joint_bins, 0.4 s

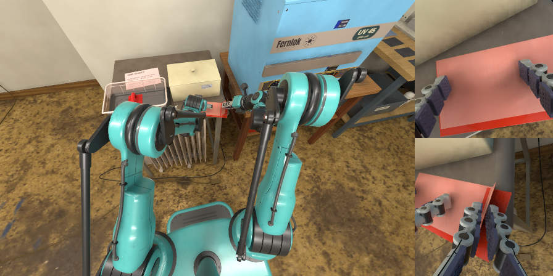R joints 20 37 150 37 64 -10, 630 -253 33, 60 35 -72, -14 -84 -53, 7. L joints -27 45 142 -6 51 10, 677 -125 16, 60 -21 -77, -33 -94 0, 91. Torso joints 94. Camera 38 -17 765, 49 -11 -86, -22 -97 0

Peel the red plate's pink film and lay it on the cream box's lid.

127 129 147 132 110 147 19 128 128 128 128 128 128 198 128
